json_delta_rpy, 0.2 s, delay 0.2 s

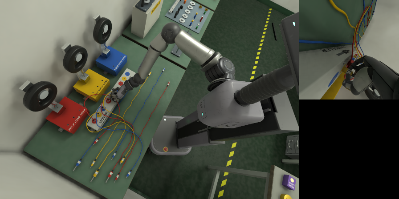R 577 -137 64, 86 -16 -48, 15 99 -7, 1, tips 13 31 88, 15 51 92, 5 38 53, -8 36 47. Base. Camera 474 205 891, -15 -36 -92, -99 -2 17

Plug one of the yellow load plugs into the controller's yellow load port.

{"arm": {"position": {"x": -0.8, "y": 1.2, "z": 4.1}, "grip": 0.08, "thumb": {"thumb_x": -2.8, "thumb_y": -23.1, "thumb_z": 11.1}, "index": {"index_x": -5.2, "index_y": 22.0, "index_z": 10.0}, "middle": {"middle_x": 0.0, "middle_y": -2.0, "middle_z": 5.4}, "ring": {"ring_x": -0.1, "ring_y": 0.8, "ring_z": 5.5}}}
